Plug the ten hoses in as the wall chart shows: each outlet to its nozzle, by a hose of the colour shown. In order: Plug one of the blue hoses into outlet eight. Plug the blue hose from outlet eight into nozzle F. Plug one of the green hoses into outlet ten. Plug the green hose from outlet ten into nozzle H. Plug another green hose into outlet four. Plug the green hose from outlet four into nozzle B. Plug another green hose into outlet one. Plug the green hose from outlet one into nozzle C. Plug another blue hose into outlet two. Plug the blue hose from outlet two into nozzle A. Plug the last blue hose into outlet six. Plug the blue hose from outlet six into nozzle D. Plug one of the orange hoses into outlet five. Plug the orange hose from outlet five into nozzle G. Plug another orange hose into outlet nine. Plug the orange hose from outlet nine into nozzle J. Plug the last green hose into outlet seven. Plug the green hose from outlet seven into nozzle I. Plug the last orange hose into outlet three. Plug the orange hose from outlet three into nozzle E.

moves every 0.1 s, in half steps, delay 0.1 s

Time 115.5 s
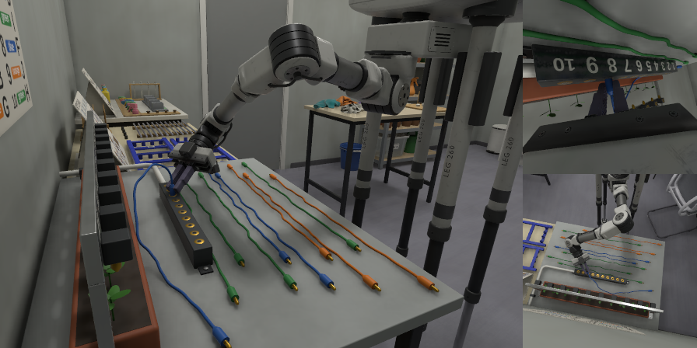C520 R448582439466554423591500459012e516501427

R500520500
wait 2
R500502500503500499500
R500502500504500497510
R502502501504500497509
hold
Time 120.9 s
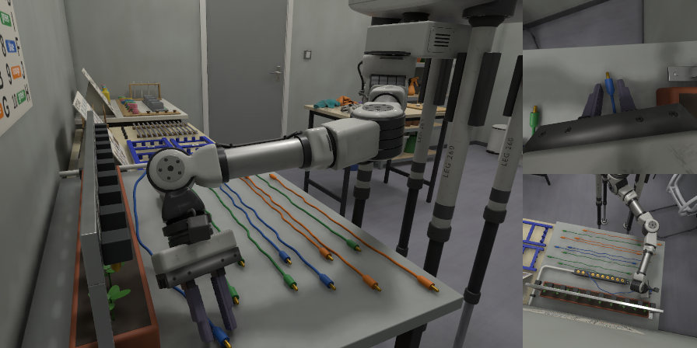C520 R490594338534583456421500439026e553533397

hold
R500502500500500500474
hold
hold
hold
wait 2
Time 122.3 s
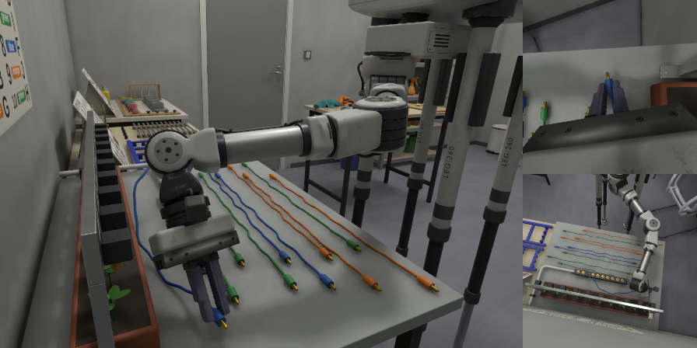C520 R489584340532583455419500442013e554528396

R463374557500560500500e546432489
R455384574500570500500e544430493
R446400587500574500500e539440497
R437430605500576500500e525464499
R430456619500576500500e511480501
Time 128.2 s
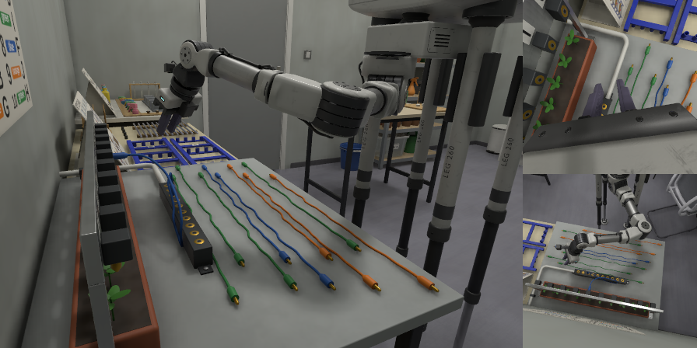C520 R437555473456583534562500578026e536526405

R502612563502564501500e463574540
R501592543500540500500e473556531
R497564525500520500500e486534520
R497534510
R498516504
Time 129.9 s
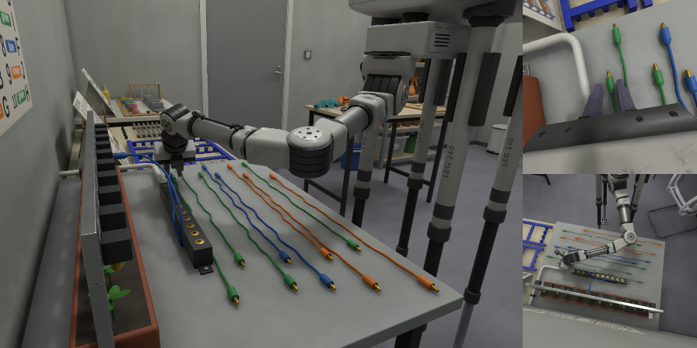C520 R435592491478583551592500540026e526549417

hold
hold
R500502500500500500474
hold
hold
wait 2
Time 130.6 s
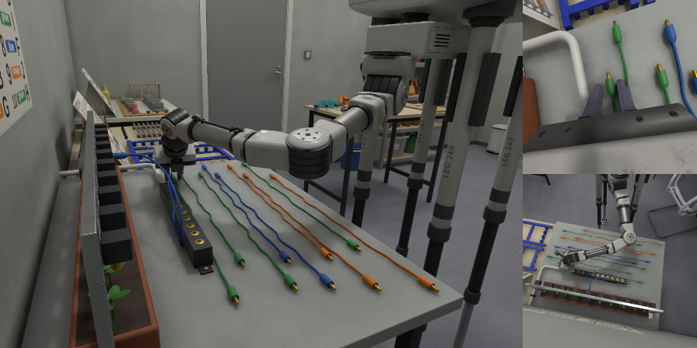C520 R435594491477583552592500540026e526549417

hold
hold
R502502501
hold
hold
R505476494
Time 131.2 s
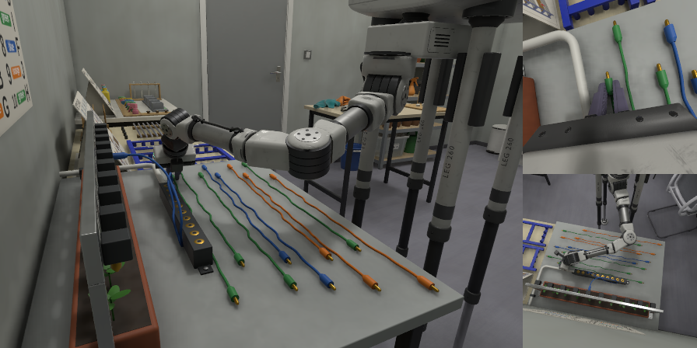C520 R435594491477583552592500540012e526549417

R507446486496502500500
R511410474482508500500e488426488
R513390469462516499500e476386495
R514380462436526499500e458350517
R515380461417534501500e453334541
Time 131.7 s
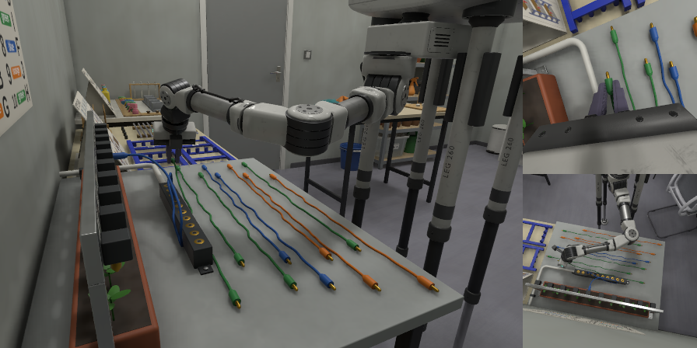C520 R437576486481590538594507533012e524536415

R513378455406538500500e456330563
R514388449403538501500e471348568
R518438436402538500500e484386559
R524500425402538500500e492426543
R518556427404536500500e483468539
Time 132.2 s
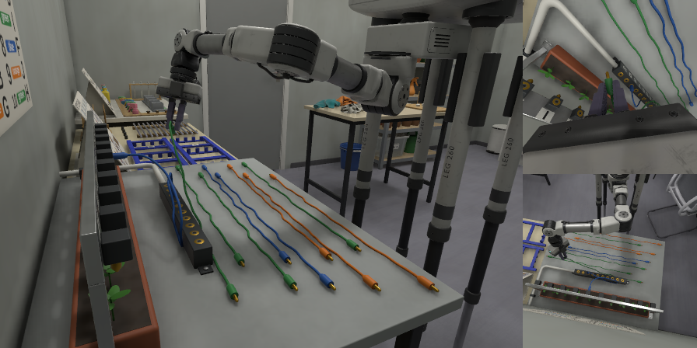C520 R441552474481595473598518494012e516499428

R511582441412534501500e472494544
R501588449431528499500e468516538
R493578452453520499500e475526523
R489564454476510499500e486528506
R486548464488504501500
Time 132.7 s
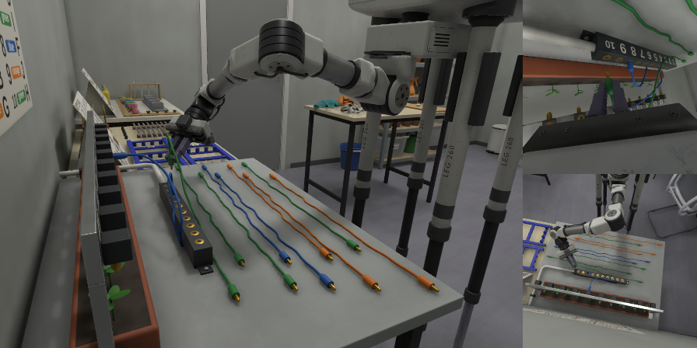C520 R443569459468560427592502461012e511498436

R489528477
R495514488
hold
hold
hold
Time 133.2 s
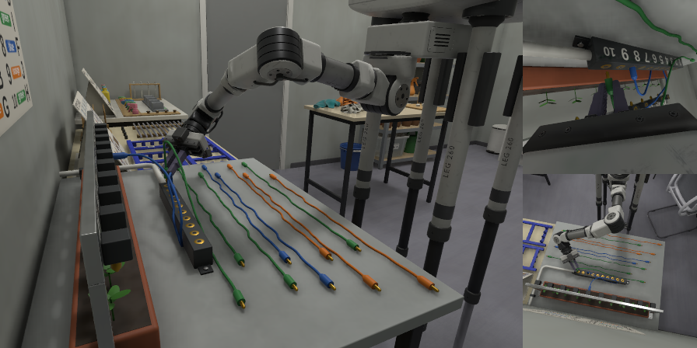C520 R441576454467556424592500460012e510501436

hold
hold
hold
hold
hold
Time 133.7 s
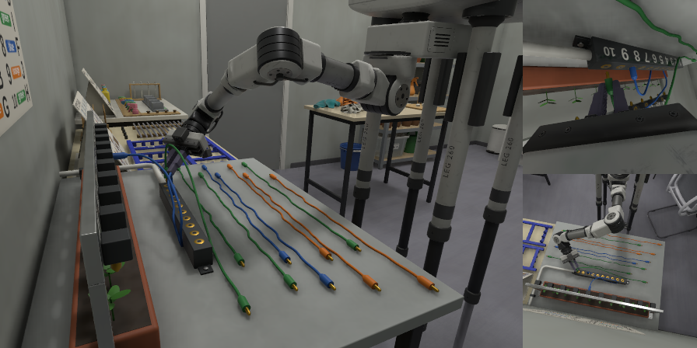C520 R441576454467556424592500460012e510501436

hold
hold
hold
hold
hold
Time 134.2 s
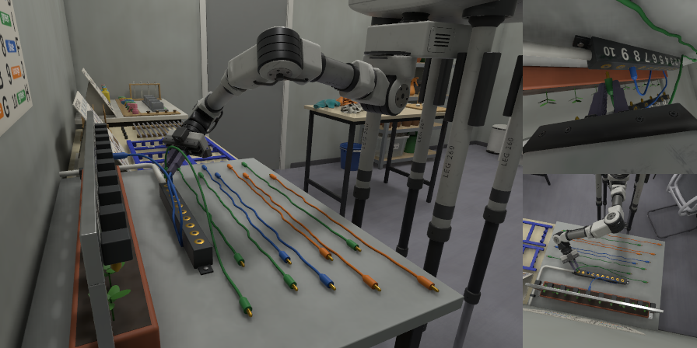C520 R441576454467556424592500460012e510501436

hold
R500504500
R502508501
R502516501
R499518502
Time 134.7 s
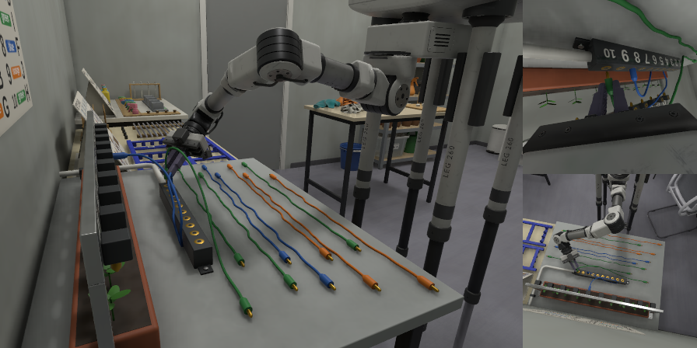C520 R441577454467556424592500460012e510502436

R500520500
R500518500
R500520500
R500522500
R500522500
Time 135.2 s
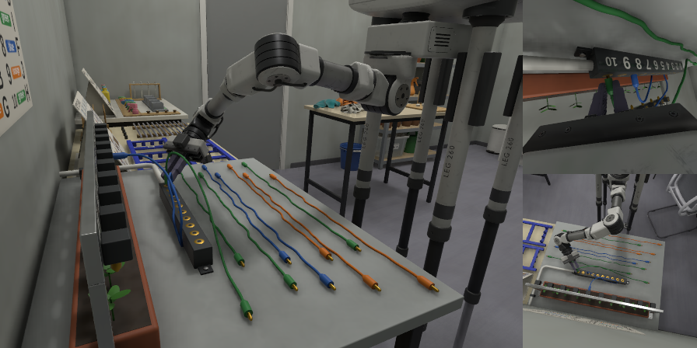C520 R441580454466556424592500460012e509504436

R500524500
R500524500
R500520500
R500518500
R500520500
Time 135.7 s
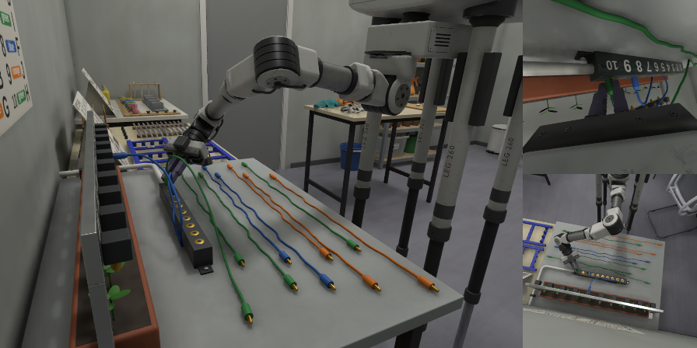C520 R441582454466555423592500460012e508506436

R500522500
hold
hold
R500502500504500497500
R502502501504500496510
R502502501504500497509
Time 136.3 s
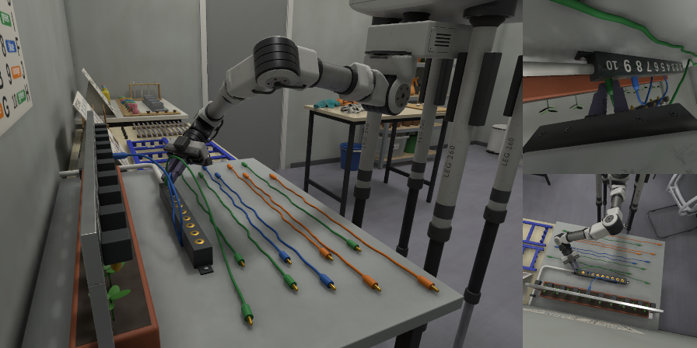C520 R441582454466554423592500460012e508506437

hold
hold
R501498503
R507482517
R514460529502500501504
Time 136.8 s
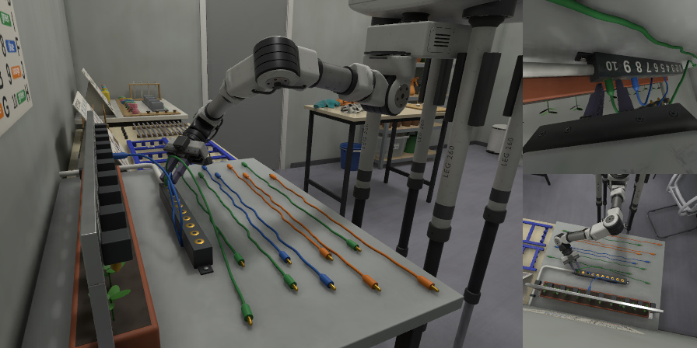C520 R441582454467556424592500460023e508506436

R523432538505492507500
R531408528512482517500e514456498
R532396498521462535500e532450476
R530394461529446550500
R533406434532436558500
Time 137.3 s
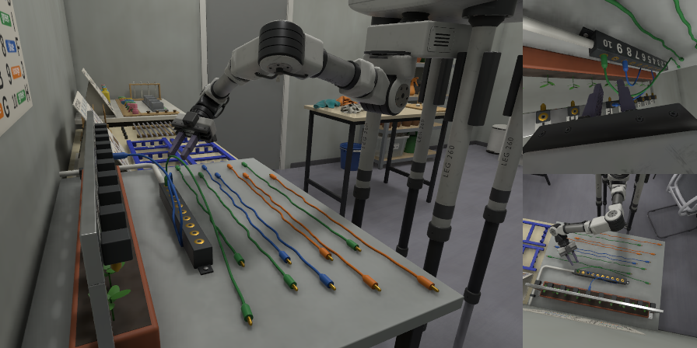C520 R447564460469558425595514472027e512497435

R538424418532432558500
R545452404529430559500e570496425
R550474393527430558500e576506424
R553492383524430559500e583518423
R555500380524428559500e590508431
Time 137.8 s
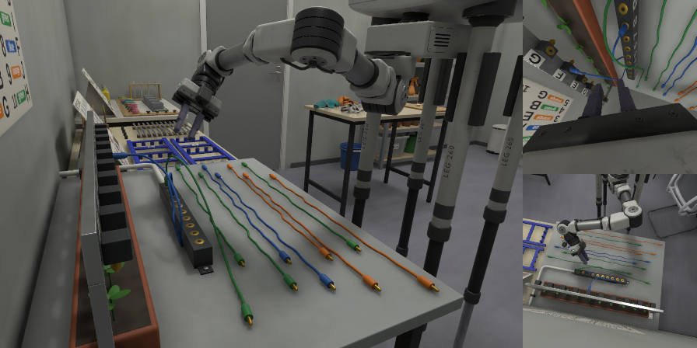C520 R457547439481566427573559534027e529494417

R556504378523426558500e596498441
R555500380521426557500e595504447
R555502380517426555500e592524449
R556504378515424554500e588526457
R556504378512422553500e584506470
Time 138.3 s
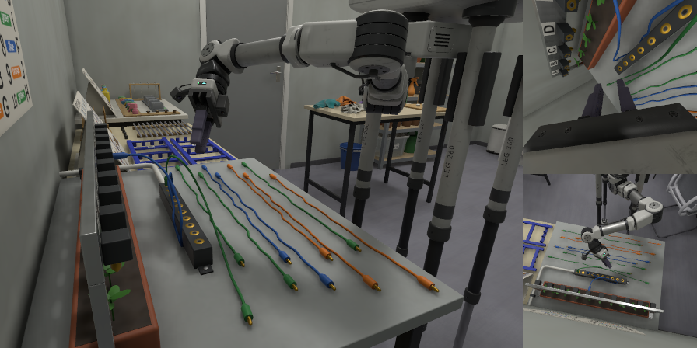C520 R471547409491572432502569573027e552497401

R555500380510422552500e578502478
R557502381509420549500e571516479
R556508383509420549500e562534479
R551524392507420550500e552544481
R545542404503418548500
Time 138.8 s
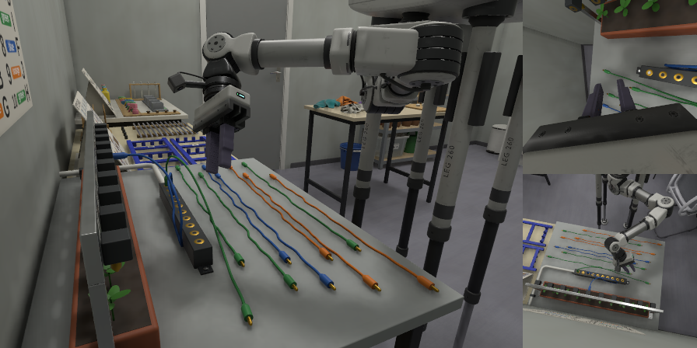C520 R486549378503578437428545553027e571501395

R538568418501418547500
R533592429500418545500
R528608443499426538500e511580492
R524608452498440530500e507570495
R514588467499464520500
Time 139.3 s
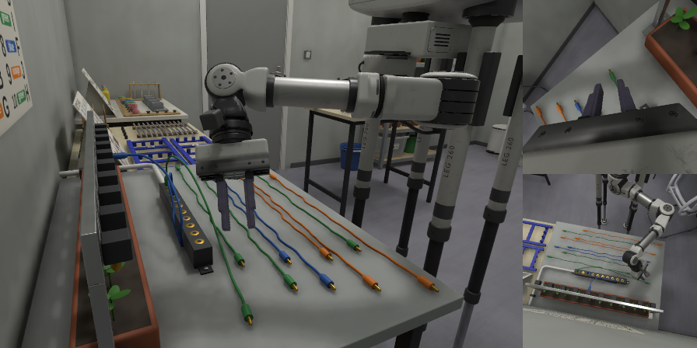C520 R495564359512582444401512495027e577519391

R508562479500484509500
R502534492
R502516496499498502500
hold
R500500500500500500500
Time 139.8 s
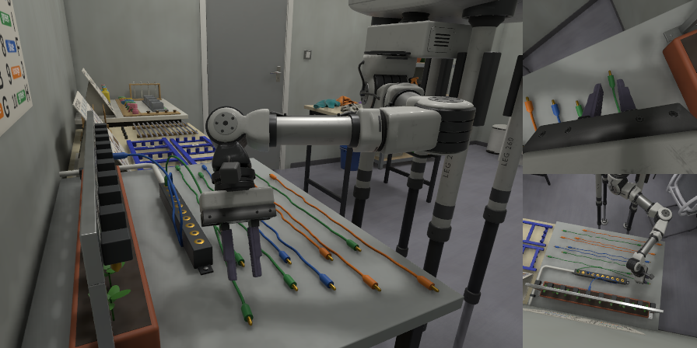C520 R498581353515583447404500472027e578528391

hold
hold
hold
R501522494
R502542487e497516501
R503552486e499522502
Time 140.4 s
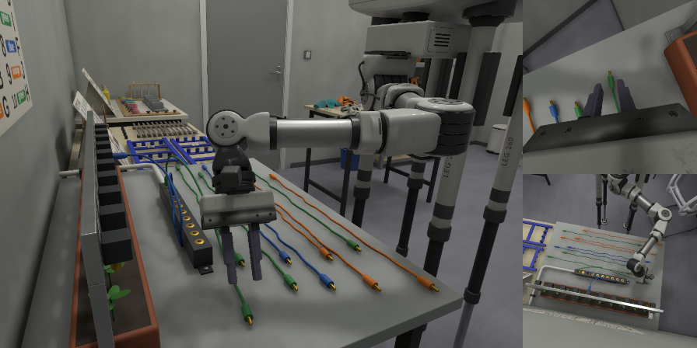C520 R498582353515583447404500472027e578529391

R502542487e499520502
R503536490e497514501
R502530492e497512501
R500518496
hold
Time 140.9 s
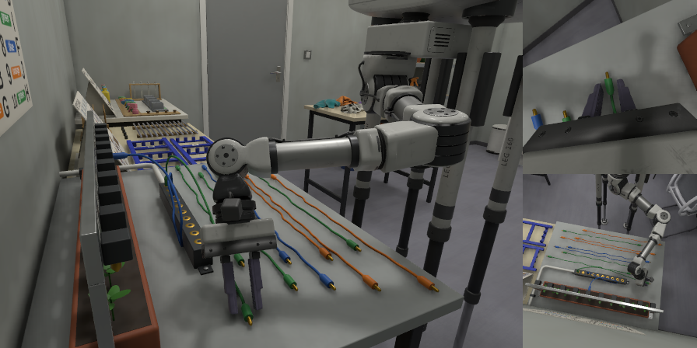C520 R498594350516583447404500472027e578533392

hold
R500502500498500499474
hold
R500502500500500500500
hold
hold
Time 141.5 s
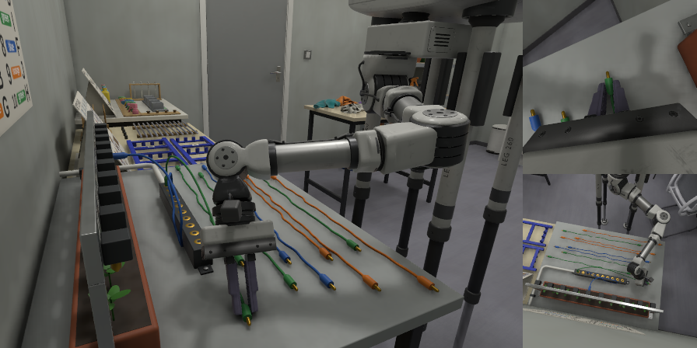C520 R498594350516583446404500472013e578534392

hold
R499478506
R496452513500502500500
R490416524500506500500e502456496
R483396534500512500500
R472382544500522500500
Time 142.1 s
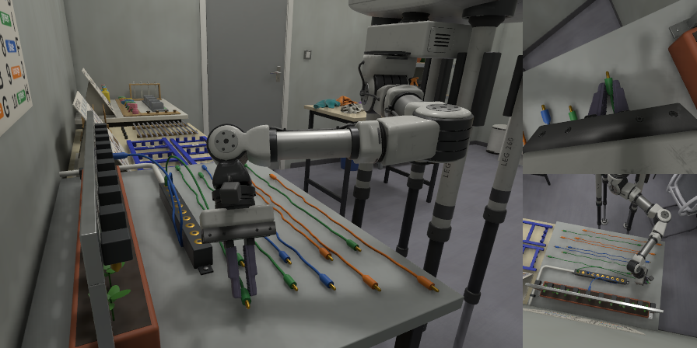C520 R497585352515583446403500474013e578530391

R464384551501532498500e497440501
R454388562501540498500e496438503
R447398572502542501500e491444505
R439420588502544501500e477460506
R431444600501544498500e465470507
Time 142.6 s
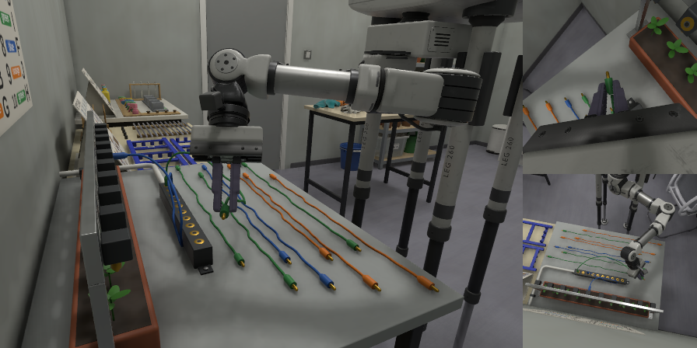C520 R488557366499583444400500502013e577515392

R424472608501542498500e449486508
R422490613502540501500e444492510
R421502615502540501500
R421502615500540500500
R420502617501540498500e428500520
